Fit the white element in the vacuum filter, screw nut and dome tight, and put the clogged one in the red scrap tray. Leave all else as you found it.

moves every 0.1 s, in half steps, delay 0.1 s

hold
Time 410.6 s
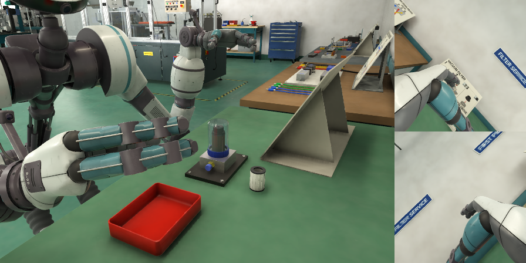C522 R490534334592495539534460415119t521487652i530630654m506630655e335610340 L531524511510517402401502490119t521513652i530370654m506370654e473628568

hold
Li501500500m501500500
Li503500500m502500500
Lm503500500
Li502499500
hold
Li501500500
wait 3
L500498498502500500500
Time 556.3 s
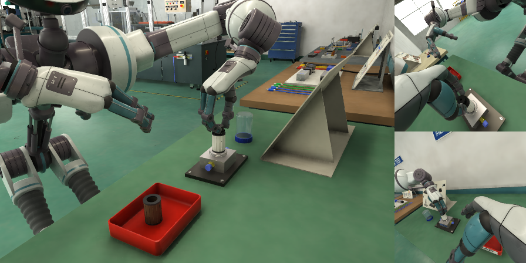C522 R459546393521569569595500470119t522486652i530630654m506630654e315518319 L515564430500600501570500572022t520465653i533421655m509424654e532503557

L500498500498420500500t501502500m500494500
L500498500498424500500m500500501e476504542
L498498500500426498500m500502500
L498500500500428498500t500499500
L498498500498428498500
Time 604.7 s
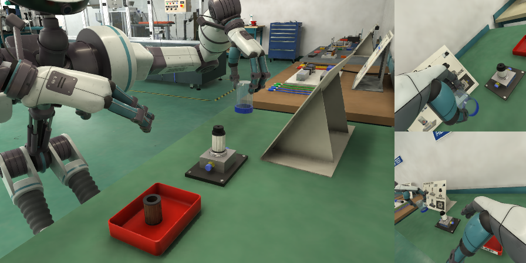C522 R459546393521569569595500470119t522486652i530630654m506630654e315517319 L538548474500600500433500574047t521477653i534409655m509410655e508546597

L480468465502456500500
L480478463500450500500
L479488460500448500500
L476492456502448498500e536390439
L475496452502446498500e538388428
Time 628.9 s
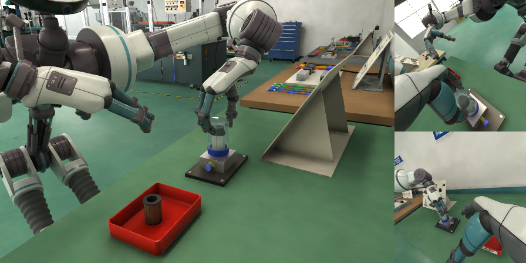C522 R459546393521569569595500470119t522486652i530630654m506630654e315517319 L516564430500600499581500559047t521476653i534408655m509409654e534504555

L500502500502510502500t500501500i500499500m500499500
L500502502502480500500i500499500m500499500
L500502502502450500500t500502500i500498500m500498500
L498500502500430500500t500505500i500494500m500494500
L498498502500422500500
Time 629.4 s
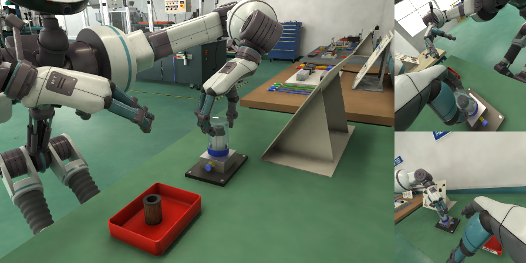C522 R459546393521569569595500470119t522486652i530630654m506630654e315518319 L516565430500600501572500569053t521479653i534405655m509406655e534504554

L498498502500418498500i499497500m500496500e471512566
L500498502500422498500i499500500
L498498500498426498500t501500500i500501500
L498500500498428498500
L498500500498426498500
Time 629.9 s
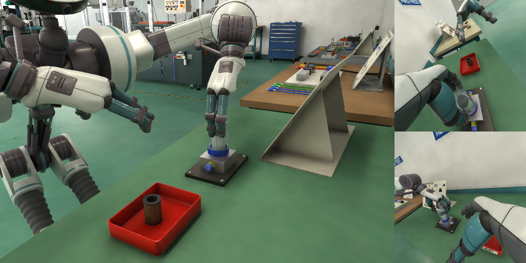C522 R459546393521569569595500470119t522486652i530630654m506630654e315517319 L515565430499600501513499599061t521483653i534401655m509401655e528505568

L500500500500426498500e493484504
L500498500500428498500
L500500500500426498500
L500500500502422498500e511458457
L498500500502420498500e521466438
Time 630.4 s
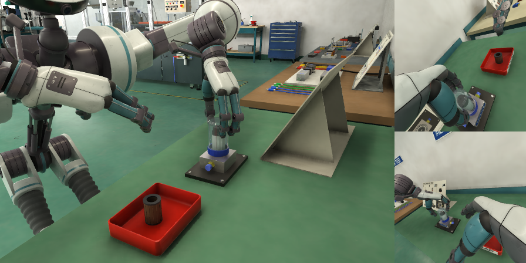C522 R459546393521569569595500470119t522486652i530630654m506630654e315518319 L515565431499600500450499587061t521483653i534401655m509401655e526500568

L498500498502416498500e523450417
L498500498502410498500
L498498498502404498500e505404372
L498498498503398497500
L498500498505394497500e496414347
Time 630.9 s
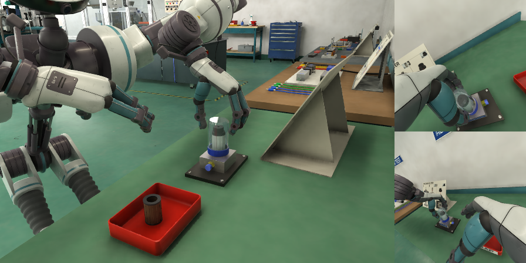C522 R459546393521569569595500470119t522486652i530630654m506630654e315517319 L515565431498600499403498526061t521483653i534401655m509401655e530485547

L499498496505390497500
L497500497505388497500t500496500i500504500m500504500e489446363
L498498498503388497500t500493500i500507500m500507500
L498498500504406499500t500495500i500505500m500505500
L500498500504440499500t500496500i500501500m500505500e495490448
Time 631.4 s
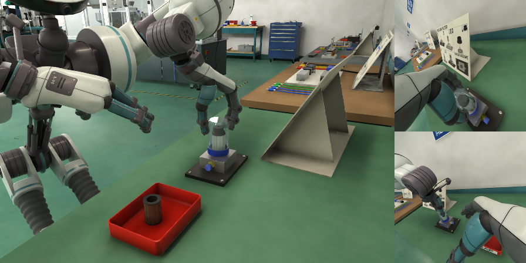C522 R458546393521569569595501470119t522486652i530630654m506630654e315518319 L514565431499600499418499443054t522479653i534405655m509405655e528470514

L500498500504470499500t500501500i499501500m500501500
L500500500t501495499i499504499m500502499
Lt501489499i499507499m500504499
Lt502485498i500508499m500506498
hold
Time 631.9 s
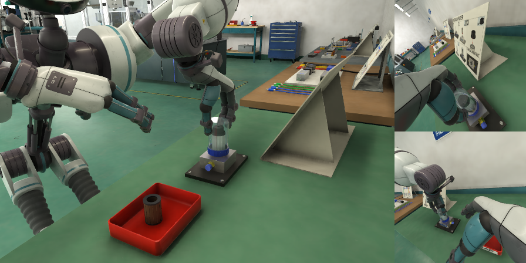C522 R458546393521569569595500470119t522486652i530630654m506630654e315517319 L514565431500600500437500422047t520477653i533408654m509409654e527468508

L500500500500508500500t502485498i499509499m500507499
L500500500500522500500
L502500500500550500500e505508534
L502500500498584500500
L502502500498606500500e515534599
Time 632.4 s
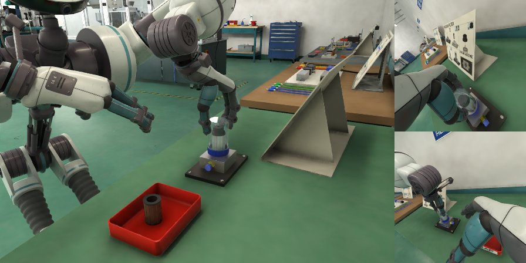C522 R458546393521569569595500470119t522486652i530630654m506630654e315517319 L514565431500600501420500439046t521476653i533408655m509410654e527468510

L502502500496612501500
L502502500496610501500
L502500498496608501500
L502500498496604501500e502596643
L502500498497598503500
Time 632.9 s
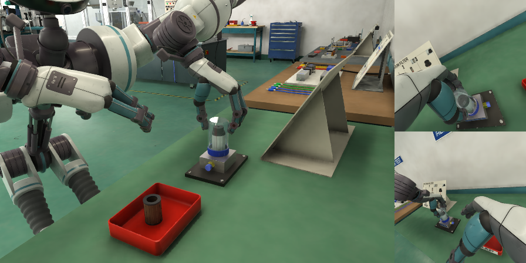C522 R459546393521569569595500470119t522486652i530630654m506630654e315517319 L515565431500600501405500531046t520475653i533408655m509410655e530480540

L500500498497592503500
L500500498497586503500
L498500498497582503500
L498500498497580503500
L498498498498576502500
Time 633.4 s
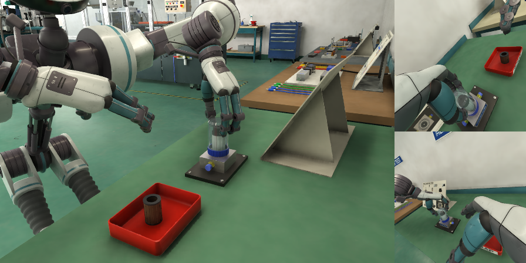C522 R459546393521569569595500470119t522486652i530630654m506630654e315517319 L516565431501600501455500589046t519476653i533408655m509410655e528501565

L496498499498574502500
L496498499498574502500
L496498499499574504500
L496498499501574504500e517504474
L496498499500576502500
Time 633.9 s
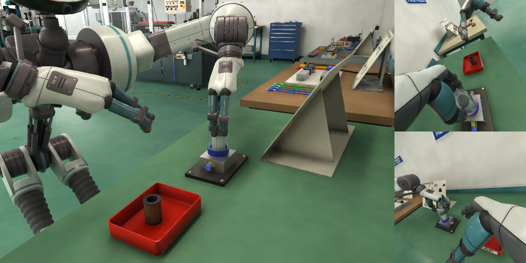C522 R459546393521569569595500470119t522486652i530630654m506630654e315517319 L516565430501600500519500598046t519476653i533408655m509410655e527508569

L496498501500580502500
L496498501502586502500
L496498501502584502500t502491499i500506499m500505499
L496498501502566502500t500499500i500501500m500501500
L497498503502542502500t500501500i500499500m500499500
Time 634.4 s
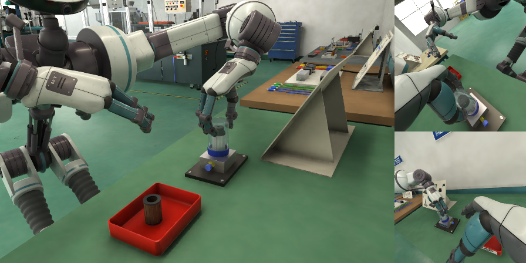C522 R459546392521569569595500470119t522486652i530630654m506630654e315517319 L516565429500600499578500562047t519476653i534408655m509409655e534506556

L498498502
L498500502502494500500t501500500i500499500m500499500
L500500502502462500500t501501500i500499500e489512535
L500500502500438500500t501504500i500496500m500496500
L499500504500422500500t502507500i500494500m500492499
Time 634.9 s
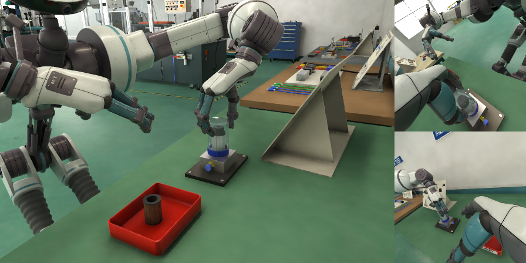C522 R459546393521569569595500470119t522486652i530630654m506630654e315517319 L516565430500600501580499561051t519478653i534406655m509407655e535505553

L499498504500416500500t502505500i500496500
L498498502500416500500t501502500m500497500
L498500500498422498500t501499500
L498500500498424498500m500501500e481504533
L500500500500426498500
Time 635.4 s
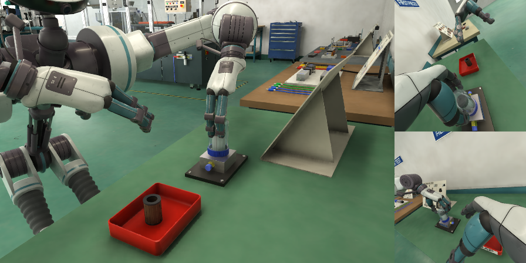C522 R458546393521569569595500470119t522486652i530630654m506630654e315517319 L515565430499600501522499598062t521483653i534401655m509400655e528507567

L500500500500426498500
L498500500500426498500e497476495
L498500500500422498500
L500500500500420498500e510460459
L500500498501420496500e517452439
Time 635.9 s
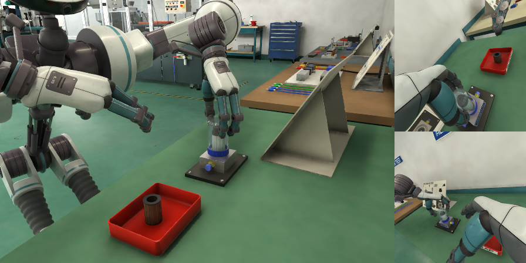C522 R458546393521569569595500470119t522486652i530630654m506630654e315517319 L515565431499600501458499591061t521483653i534401655m509401655e526502568

L500500498502414498500e525452417
L498500498502408498500
L498500498502402498500e513414372
L496500499503396497500
L495500497503392497500e499416347
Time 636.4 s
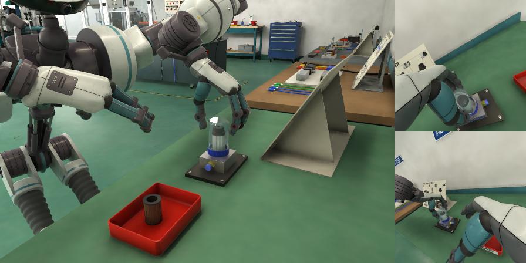C522 R459546393521569569595500470119t522486652i530630654m506630654e315517319 L515565431498600499403499526061t521483653i534401655m509401655e531488547

L497500497505390497500
L500500498506388499500t500497500i500504500m501504500e491448365
L500500498506388499500t500493500i500507500m501507500
L498500498506406499500t500490500m500505500e491478412
L498500498504440499500t500496500i500506500m500505500
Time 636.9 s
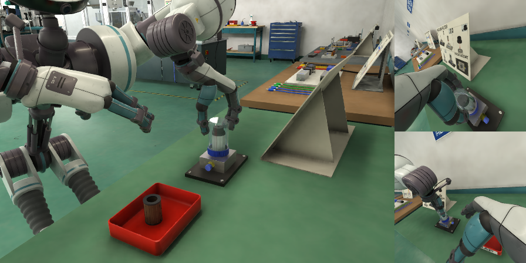C522 R459546393521569569595500470119t522486652i530630654m506630654e315517319 L514565431499600499424499436052t522478653i534406655m509406655e530472515

L500498500502472500500t500501500i500502500m500501500
L500498502502490500500t501496499i499505499m500502499
Lt501489498i499507498m500504498
Lt501484497i499508498m500506498
hold
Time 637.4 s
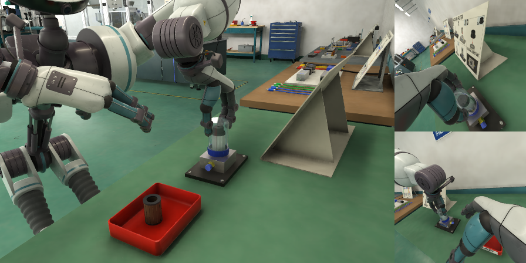C522 R459546393521569569595500470119t522486652i530630654m506630654e315517319 L514565430499600500438500422048t521476653i534407655m509409653e529471508

L500498500500508500500t501485498i499510499m500506499
L500498500500524500500
L500500500498550500500e505510534
L502500500498582500500
L502500502498604500500e513534597
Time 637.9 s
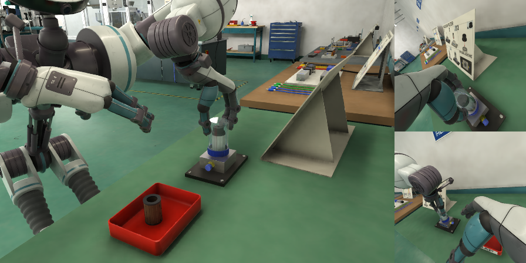C522 R458546393521569569595500470119t522486652i530630654m506630654e315517319 L514565430499600501421500439047t521475653i534407655m509409654e529471511

L502500500498614500500
L502500500496612501500
L502500500496608501500e508582648
L502500500496602501500t504485497
L502500500497596503500
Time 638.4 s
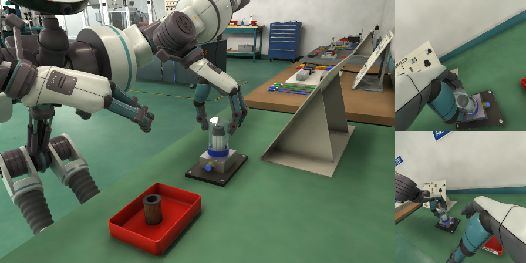C522 R459546393521569569595500470119t522486652i530630654m506630654e315518319 L515565431500600502403500522047t520476653i534407655m509409654e531484540

L500500500497592503500e482582616
L500498500497588503500
L500498498497582503500
L498498498497578503500
L498498498497576503500
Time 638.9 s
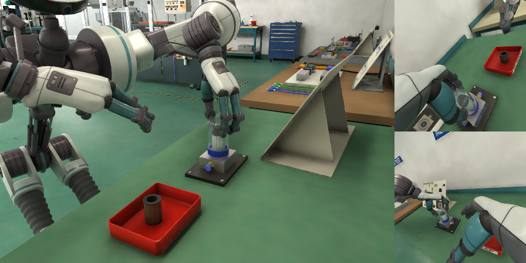C522 R459546393521569569595500470119t522486652i530630654m506630654e315518319 L516565431501600501449499586047t521476653i534407655m509410654e528503565

L498498498498574502500
L498498498498574502500e504520501
L498498498500574502500
L498498498500574502500
L496498499500576502500
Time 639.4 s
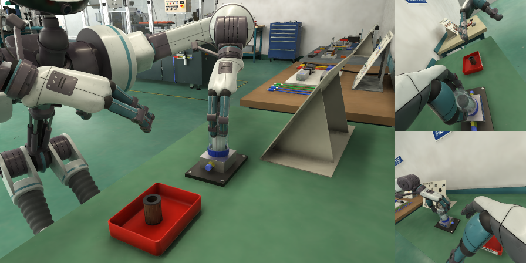C522 R459546393521569569595500470119t522486652i530630654m506630654e315517319 L516566430501600500512500599047t520476653i534407655m509410654e528509569

L496498499500582502500e526496451
L498498500500586502500t505485498i498509498
L498498500500582502500t503491499i499506499m500504499
L498498500500566502500t500499500i500501500m500501500
L498498500502542500500t499500500i501500500m500499500
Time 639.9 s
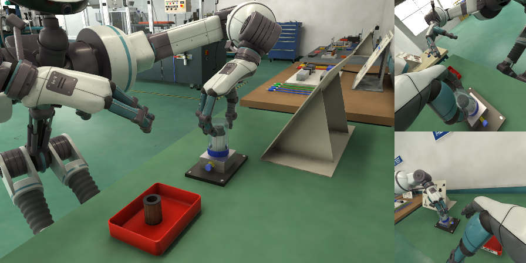C522 R459546393521569569595500470119t522486652i530630654m506630654e315517319 L516566430500600499578501562047t521476653i534407655m509410654e534508556

L498498502502518500500t499500500i500499500
L498498502502494500500t500501500m500499500
L500498502502462500500i500499500m500499500
L498498502500438500500t500504500i500496500m500496500
L498500502500422500500t500505500i500494500m500494500e473516571
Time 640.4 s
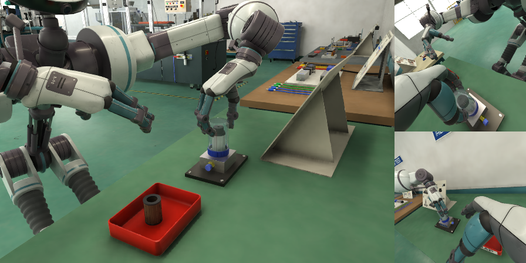C522 R459546393521569569595500470119t522486652i530630654m506630654e315517319 L516565430500600501576499565051t520478653i534405655m509407654e535506553

L499500504500416500500t501504500i499496500
L500500502500416500500
L500500500498422498500
L498500500498424498500e482508531
L498500500500426498500i500501499
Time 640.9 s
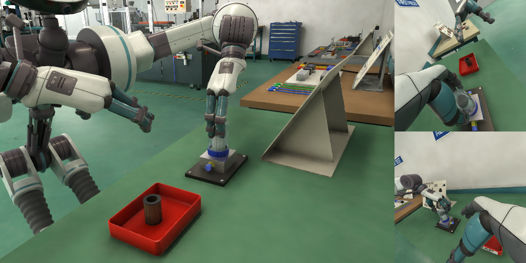C522 R458546393521569569595500470119t522486652i530630654m506630654e315517319 L516565430499600501516499599061t521483653i533401655m509402654e529508567

L500500500500426498500
L500500500500426498500
L498500500500422498500
L498498500499420496500e508454461
L500500500501416496500e517450439
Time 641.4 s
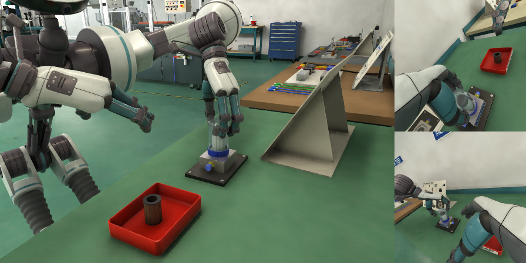C522 R459546393521569569595500470119t522486652i530630654m506630654e315518319 L515565431498600500451499587061t521483653i533402654m509402654e527504568

L500500498502412498500
L499502496502410498500
L497500497503404497500e511406371
L496500499503398497500
L497500497503394497500
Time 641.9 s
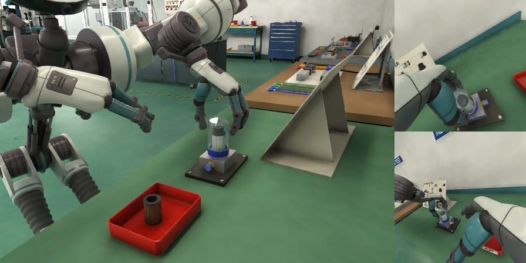C522 R458546393521569569595500470119t522486652i530630654m506630654e315517319 L515565431498600499403498526061t521483653i533402654m509402654e530487547

L499498496503390497500e491428353
L498498498505388497500t500496500i500503500m500503500
L498500498506388499500t500493500i500507500m500507500e489464382
L498500498506408499500t500495500i500504500m500505500
L500500498504440499500t500496500i500499500m500505500
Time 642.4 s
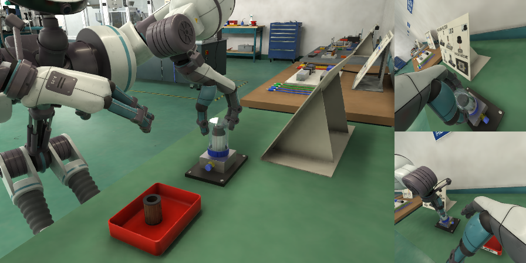C522 R458546393521569569595500470119t522486652i530630654m506630654e315517319 L514565430499600499424499436052t521478653i534405654m509406654e529471514

L500500500502470500500t500496500m500505500
Lm501500500
L500500500502498500500t501496499i500503500m500502499
Lt501490498i500506499m500504498
L500500500t501486497i499508499m499507498
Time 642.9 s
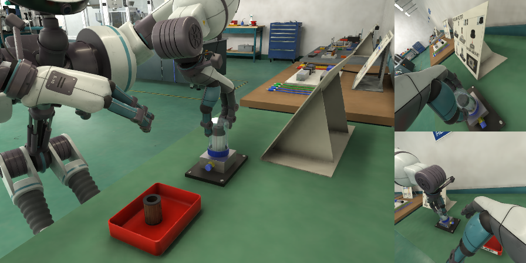C522 R458546393521569569595500470119t522486652i530630654m506630654e315517319 L514565430500600500437500422049t521476653i534405654m509408654e528469507

L500498500500508500500e504504507
L500498500500522500500t501486498i499507500m500508499e505506515
L502498500498550500500
L502500500498582500500m500508498e511518567
L502500502498606500500i500507499
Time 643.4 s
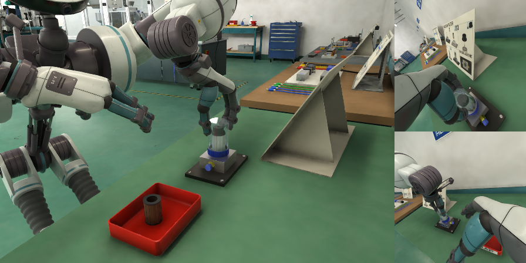C522 R459546393521569569595500470119t522486652i530630654m506630654e315517319 L514565430499600501420500439047t521475653i533406655m509409655e528470510

L504500501498614500500
L504500499496612501500e510564641
L502500500496606501500
L502500500497602503500
L502500500497596503500
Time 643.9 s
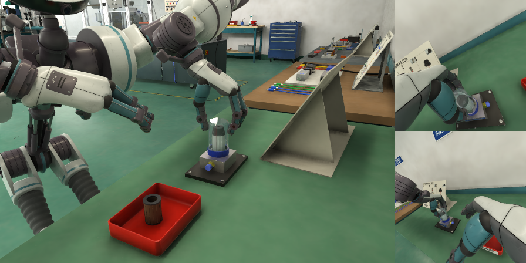C522 R459546393521569569595500470119t522486652i530630654m506630654e315518319 L515565431500600502405500531046t520475653i533407654m509409654e531482539

L502500500497592503500
L500498500497588503500
L500498498497582503500
L500498498497578503500
L498498498498576502500
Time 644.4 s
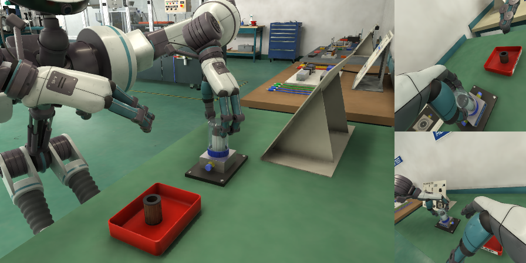C522 R459546393521569569595500470119t522486652i530630654m506630654e315518319 L516566431500600501455499589046t520475653i533407654m509409654e528502565

L498498498498574502500
L498498498498574502500
L498498498498574502500t504485497
L498498498498574500500e515506476
L496498499500576500500
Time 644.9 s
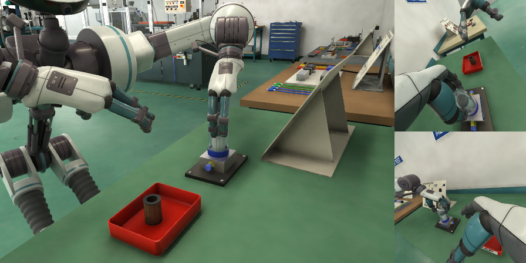C522 R459546393521569569595500470119t522486652i530630654m506630654e315517319 L516566430500600500519500598046t521475653i533407654m509409654e528508569

L496498499500582502500
L496498499500588502500
L496498499500582502500t501491499i500504500m500504499e531494428
L496498501502564502500t500499500i500501500m500501500
L496498501502542502500t499500500i500499500m500499500
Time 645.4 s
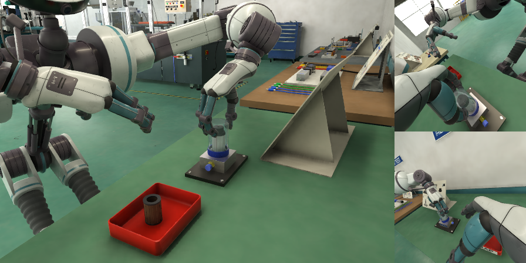C522 R459546393521569569595501470119t522486652i530630654m506630654e315517319 L516566430500600499578501563047t522476653i534407655m508409654e534507556

L498498502502520500500t500500499
L498498502502494500500t500500499i500499500m500499500
L500500502502462500500t501500500i500498500m500498500
L498500502502438500500t500503500i500495500m500495500
L499500504502424500500t501506501i500495500m500494500
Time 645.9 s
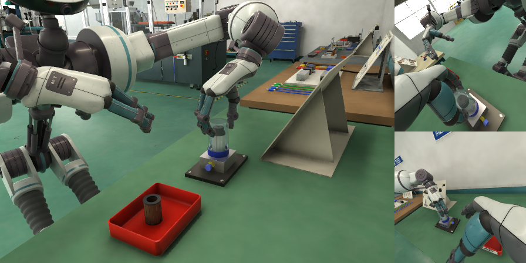C522 R459546393521569569595500470119t522486652i530630654m506630654e315518319 L516566430500600500576500566052t521479653i534405655m508407655e535507554

L499498504500416500500i500497500
L498500502500418498500t500502500
L498500500500422498500e478508548
L498500500500424498500
L500500502500424498500
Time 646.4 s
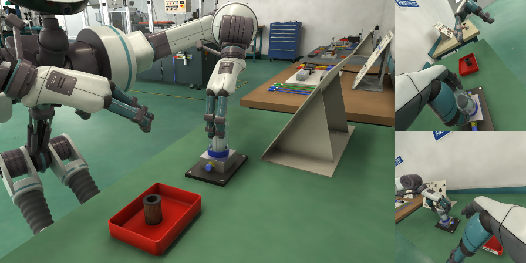C522 R458546393521569569595500470119t522486652i530630654m506630654e315518319 L515566430499600501516499599061t521483653i534401655m508402655e528508567

L500500502500426498500m501500500
L498502502500426498500e498482492
L498502500500424498500
L500500500502422498500e511460459
L500500500502420498500
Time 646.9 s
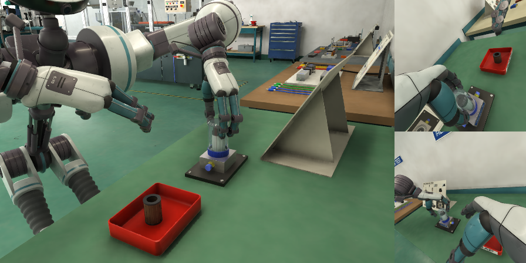C522 R459546393521569569595500470119t522486652i530630654m506630654e315517319 L515566431498600500451499587061t521483653i534401655m509402655e527504568

L500500498501414496500e515426417
L498500498503410495500
L497500497503404497500
L497500497503398497500e504404356
L498500498503394497500
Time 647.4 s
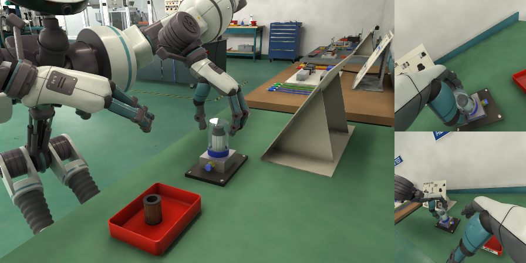C522 R459546393521569569595500470119t522486652i530630654m506630654e315518319 L515566431498600499404498527061t521483653i534401655m509402655e530485547

L500500498505390497500
L500500498505388497500t500497500i500503500m500503500e488444361
L497500497505388497500t500493500i500507500m500507500
L497500497506404499500t500490500i500510500m500510500e493478410
L500498498504438499500t500491500i500505500m500505500
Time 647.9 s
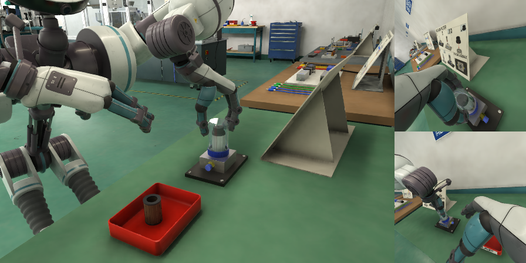C522 R458546393521569569595500470119t522486652i530630654m506630654e315517319 L514566430500600499422499437052t521478653i534405655m509406655e528470514

L500498500504468499500t500502500i500501499m499501499
L498500500502488500500t501497499i499503499m499504498
L498500500t501490498i499506499m499506498
Lt501485498i499509499m500508498
hold
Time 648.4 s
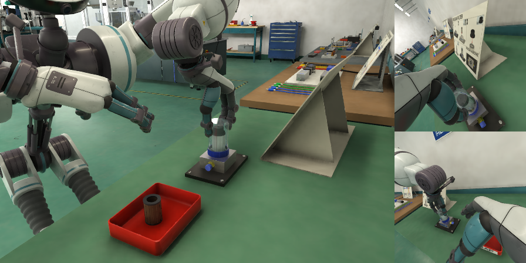C522 R459546393521569569595500470119t522486652i530630654m506630654e315517319 L514566430500600500437500422048t522476653i534407654m509408654e527468507

L500498500500506500500t501478496i499512498m500511497
L500500500500522500500t503466491i498518496m499517495
L500500500500540500500t503465490i498519496e506508525
L502500500500558500500t503464489i498521495m500519494
L502500502498570500500
L502500502498576500500e507522572
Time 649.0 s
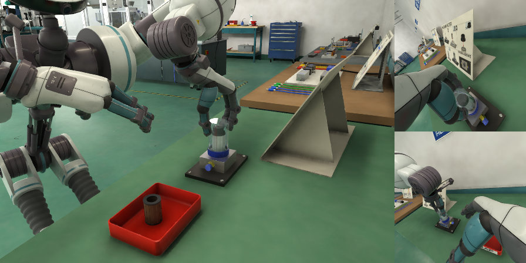C522 R458546393521569569595500470119t522486652i530630654m506630654e315517319 L514566430499600501420500440045t521474653i534407654m508409654e528469511

L502500500498576498500
L502500500498576500500
L502500500498576500500t504466490i497520496m499518495e509550600
L504498499496574501500
L502500500496574501500
